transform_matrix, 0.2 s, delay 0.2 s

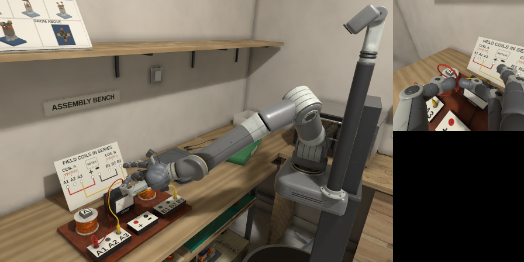R 594 601 188, 83 43 -35, 45 -89 -1, 4, tips 0 -17 158, 30 94 176, 0 10 162, -30 94 177. Base. Camera -45 1245 743, 45 -82 -36, -87 -50 5
matrix: 0.316 0.455 0.833 0.594 0.151 -0.891 0.429 0.601 0.937 -0.010 -0.350 0.188; gripper: 0.004; thumb: 0.000 -0.017 0.158; index: 0.030 0.094 0.176; middle: 0.000 0.010 0.162; ring: -0.030 0.094 0.177
base: 0.000 0.000 0.000

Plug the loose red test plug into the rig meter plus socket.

matrix: 0.307 0.442 0.843 0.554 0.143 -0.897 0.419 0.594 0.941 -0.008 -0.338 0.132; gripper: 0.000; thumb: 0.000 -0.009 0.153; index: 0.030 0.091 0.178; middle: 0.000 -0.001 0.156; ring: -0.030 0.091 0.178
